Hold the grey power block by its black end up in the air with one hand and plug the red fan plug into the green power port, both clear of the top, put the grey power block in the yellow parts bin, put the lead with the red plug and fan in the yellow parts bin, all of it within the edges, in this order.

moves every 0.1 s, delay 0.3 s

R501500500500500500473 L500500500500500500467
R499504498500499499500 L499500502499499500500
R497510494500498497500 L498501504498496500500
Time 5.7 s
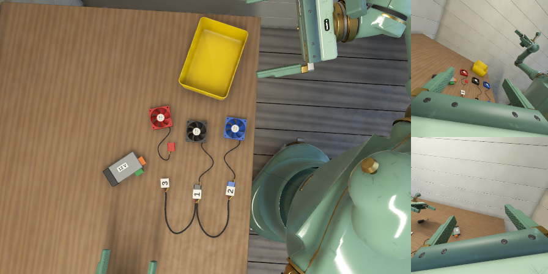C585 R516647304402507484482465592110e610688354 L454704203516507598593466487110e506731128

R493522488499495493500 L495505510495492500500
R490536481499492489500 L491508516493488500500
R488546477499490486500 L488510520491485500500
R487550475499489485500 L487510521490483500500
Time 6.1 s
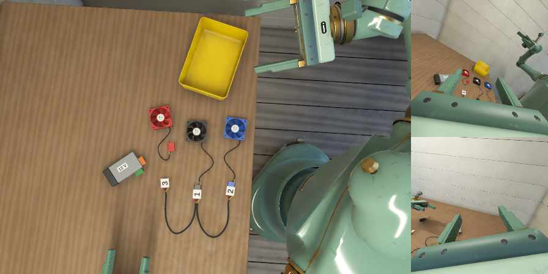C585 R515651301403511480478466592083e609689353 L452705205510510599594465494077e507732129

R488552475499489485500 L488510521489483500500
R489552475499488486500 L488510521489483500500
R491552475499488487500 L487511521489482500500
R491552476499488489500 L487511520490482500500
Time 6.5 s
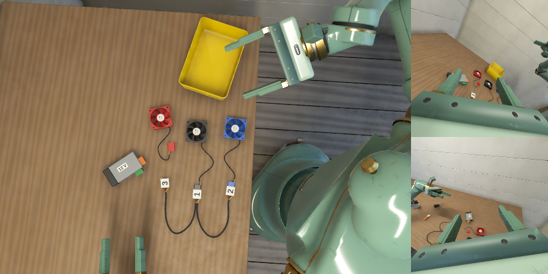C585 R509672291411530466458475587083e602695352 L447709214489524596592466519077e507731128

R493552476498488490500 L488510520490482500500e485486499
R494552477498488491500 L488509520489482500500e479482501
R494552477498487492500 L488509519490482500500
R495551478498487493500 L489509517490482500500
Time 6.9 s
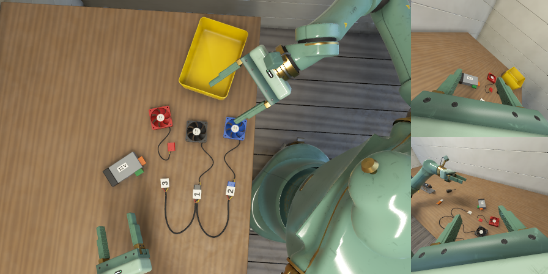C585 R505693281424543451440485579083e597703349 L442713222466538586584471546077e503726127

R495550478498487494500 L491510516491482498500
R496548480498488494500 L492509515492482497500e468472513
R497539484498491495500 L493509512493482495500
R498527489499494496500 L495508510494482494500e471485525
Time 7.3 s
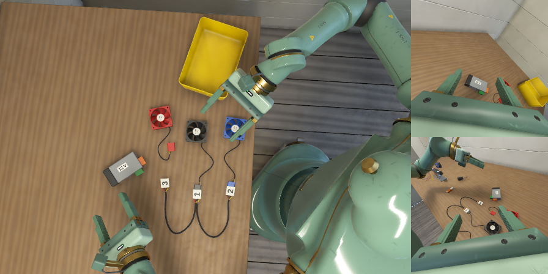C585 R502715272440548436425494566083e592714344 L438718230447550569570479569077e491715129

R499514493499496498500 L498506509496485494500e475480521
R500505498 L500505507498489496500e481469512
R501500499500500500500 L500504503498491496500e485464508
R501499500 L500504502498492496500e487468509
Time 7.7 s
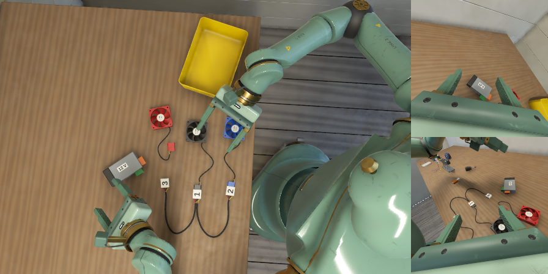C585 R501728267450550429419500558083e589719341 L436721236437559550550481585077e479707138

L500505503499491495500e488473511
L501506504499490494500e488474515
L501505505498489494500e487477520
L502506506497487493500e485483527
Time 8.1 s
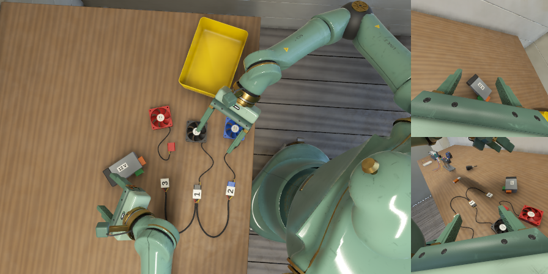C585 R501728267450550429419500558083e589719341 L436723237435564540537481591077e473694143

L502507507497485492500e485488532
L502508508497483491500e486492534
L502508509497482491500e487493536
L503509509497482491500e489490536
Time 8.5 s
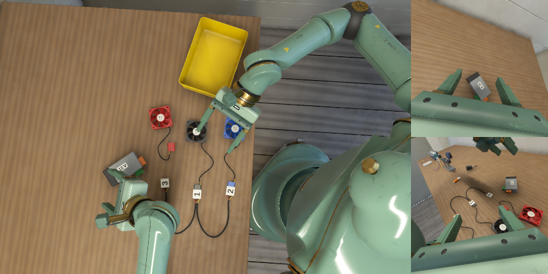C585 R501728267450550429419500558083e589720341 L436726240435572526517481597077e468687153

L503509509497483491500e492485534
L503508509497483491500e494483534
L504507509497483491500e496483534
L504508509497483491500e498484534
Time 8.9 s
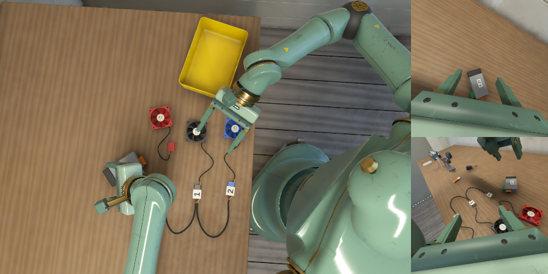C585 R501728267450550429419500558083e589719341 L436730243441580506490485598077e463682167

L503507510497482491500e499491532
L504508509497483491500
L504512508498485492500
L503516507498488494500
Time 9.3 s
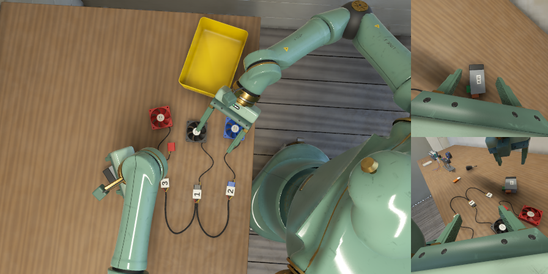C585 R501728267450550429419500558083e589719341 L438733247452587489464492593077e463677181

L502522504499492496500
L502523502499495498500
L501519501
L500511500
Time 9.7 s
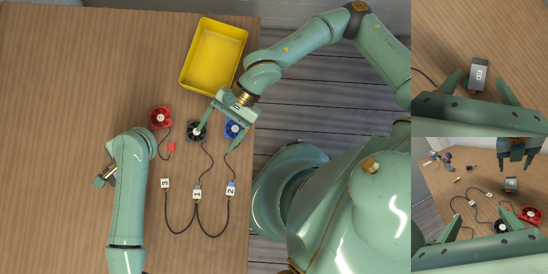C585 R501728267450550429419500558083e590719341 L439740250463590478447499585077e463680190

hold
hold
hold
L501500500
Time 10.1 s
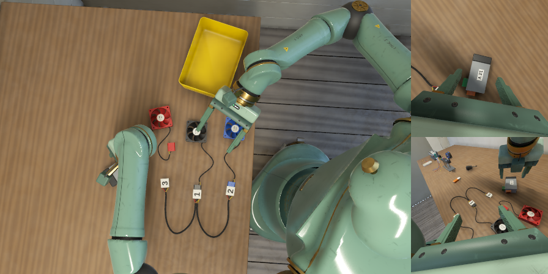C585 R501728267450550429419500558083e590719341 L439746250464590477446500584077e462683191

hold
L500503500
L499506500
L498513499
L498519499
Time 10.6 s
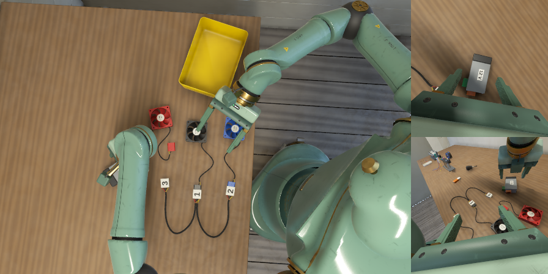C585 R501728267450550429419500558083e590719341 L439746250464590477446500584077e462684191

L498522499
L498521499501501500500
L498516499
L499512499
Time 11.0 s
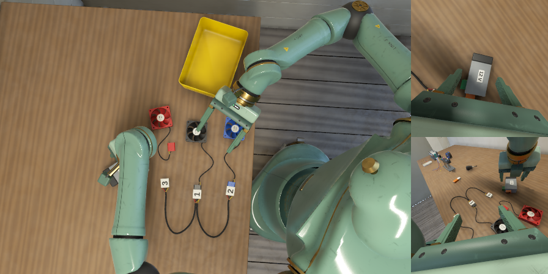C585 R501728267450550429419500558083e590719341 L438752250464590477446500584077e463688192

L500505499500500500500
hold
L500499500500500500460
L500499500500500500460
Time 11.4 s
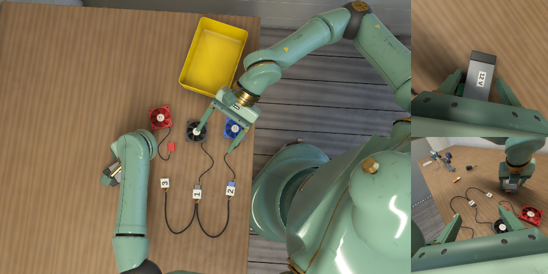C585 R501728267450550429419500558083e590719341 L437759250464591478446500584077e463691192

L500500500500500500460
L501500500500500500490
L501500500500500500490
L501500500500500500490
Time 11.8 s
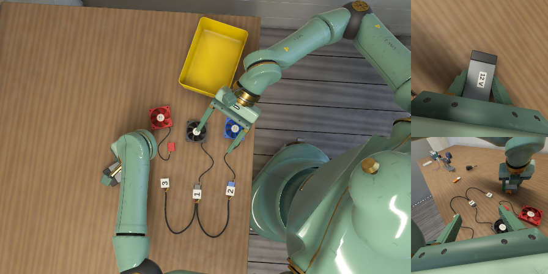C585 R501728267450550429419500558083e590719341 L437759250464591477446500584051e463691192

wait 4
L502495499500503500500
L503489499500506500500
L506480500500511500500
L509475501500515500500
L510476501500518500500
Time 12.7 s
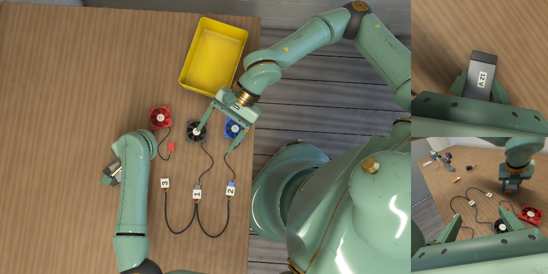C585 R501728267450550429419500558083e590719341 L438758250464591479449500586051e462690190

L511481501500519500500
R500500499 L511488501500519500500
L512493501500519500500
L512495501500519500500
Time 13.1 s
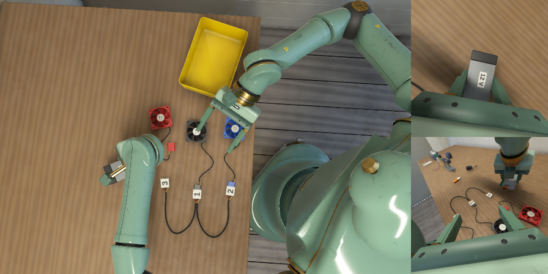C585 R501728267450550429419500558083e590719341 L441749250460591487469500595051e462685185

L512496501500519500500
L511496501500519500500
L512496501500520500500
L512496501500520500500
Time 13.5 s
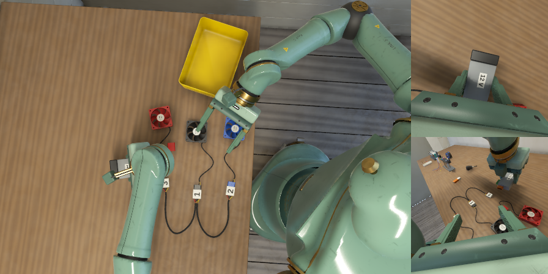C585 R501728267450550429419500558083e589719341 L446746251458591499496500600051e462683179

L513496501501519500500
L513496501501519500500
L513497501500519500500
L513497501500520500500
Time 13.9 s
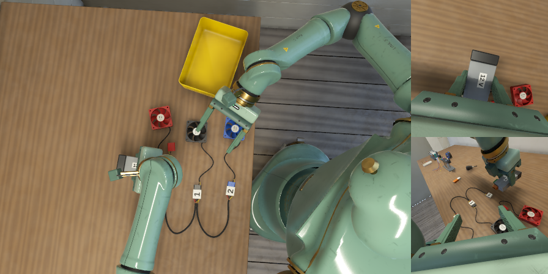C585 R501728267450550429419500558083e589719341 L451745251459591510525500597051e463683174

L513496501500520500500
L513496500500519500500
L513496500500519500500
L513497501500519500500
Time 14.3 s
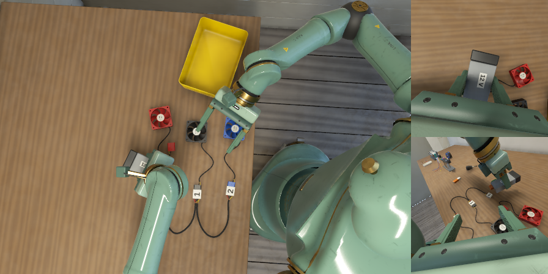C585 R501728267450550429419500558083e589719341 L456744252464591522551500586051e463684168

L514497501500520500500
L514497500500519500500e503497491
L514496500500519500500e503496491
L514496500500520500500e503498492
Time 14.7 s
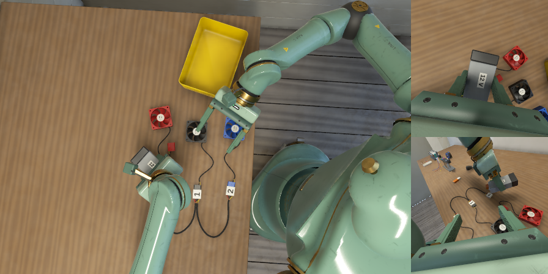C585 R501728267450550429419500558083e589719341 L462743252471591531573500569051e464684164

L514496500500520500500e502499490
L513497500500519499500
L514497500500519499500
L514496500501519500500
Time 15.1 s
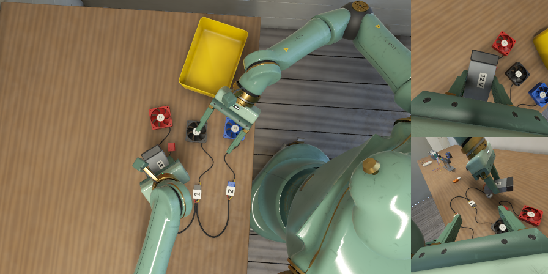C585 R501728267450550429419500558083e589719341 L467741252481591537589500545051e465683160

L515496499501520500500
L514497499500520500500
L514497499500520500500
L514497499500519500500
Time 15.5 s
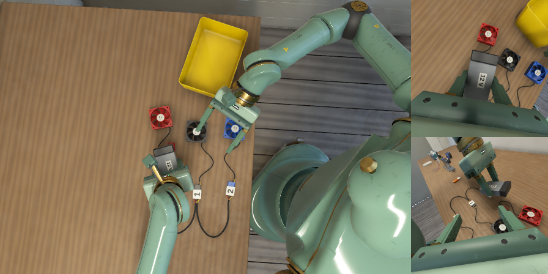C585 R501728267450550429419500558083e589719341 L473740252492591542598500519051e466683157

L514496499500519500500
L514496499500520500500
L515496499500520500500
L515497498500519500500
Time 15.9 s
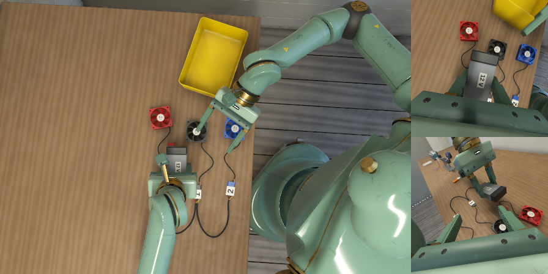C585 R501728267450550429419500558083e589719341 L479739252504591542600500491051e466683157

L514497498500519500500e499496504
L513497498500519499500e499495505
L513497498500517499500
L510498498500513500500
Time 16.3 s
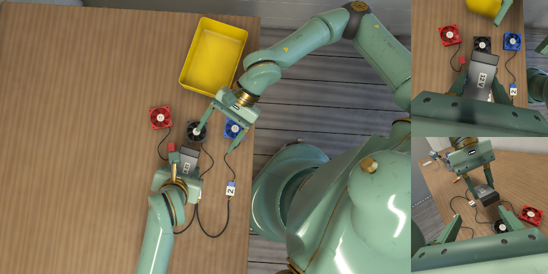C585 R501728267450550429419500558083e589719341 L485738251515591539593500463051e466682158

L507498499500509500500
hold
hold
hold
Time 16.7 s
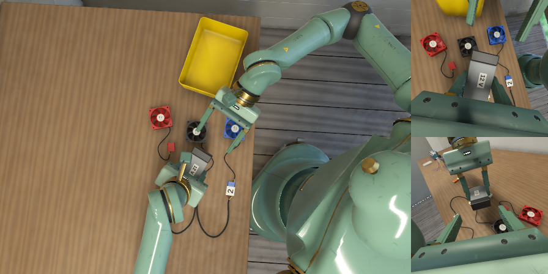C585 R501728267450550429419500558083e589719341 L489737250524591535583500444051e466681159

hold
hold
R501499500
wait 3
R499500496
R496500493499500501500
R492502487498500502500
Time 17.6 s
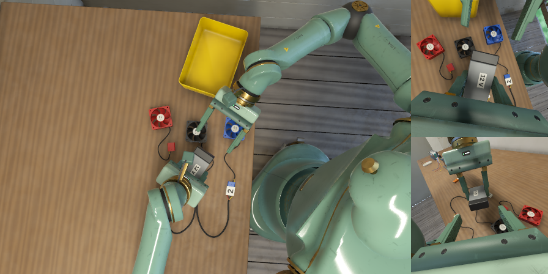C585 R501728267450550429419500558083e589719341 L489737250525591534581500442051e466681160

R489504483497500502500
R488506481
R488508481499500501500
R489509482
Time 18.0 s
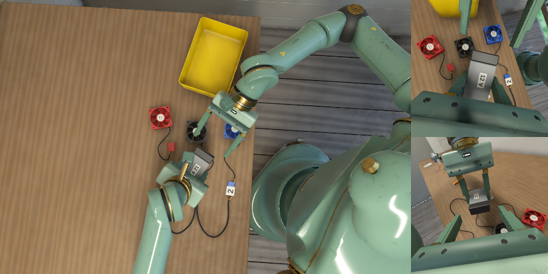C585 R498729262449547428419500558083e586721338 L489737250525591534581500442051e466681160

R490508485
R493506489
R496504493
R499502496
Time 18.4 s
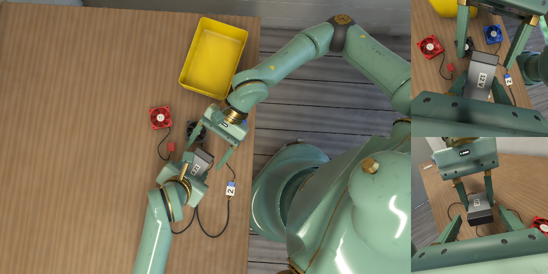C585 R493732255449546428418500558083e580724333 L489737250525591534581500442051e466681160

R500500499
hold
R500499500500500501460
R500500500500500500460
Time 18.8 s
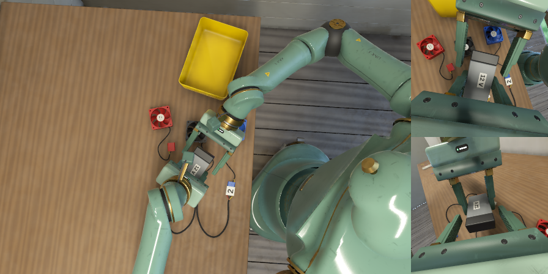C585 R492734253449546428418500558083e579725332 L489737250525591534581500442051e466681160

R501500500500500500460
R501499500500500500490
R501499500500500500490 L500499500500500501524
R501499500500500500490
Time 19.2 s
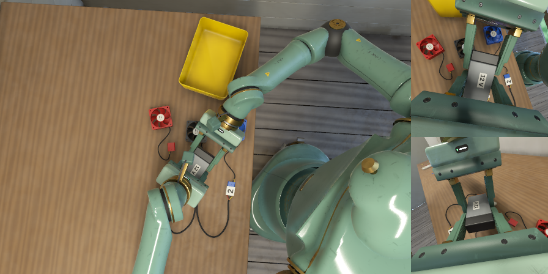C585 R491734253448546428419500558053e579725332 L489737250525590534581499442051e466681160

hold
L501500499
L501499499
L500496498
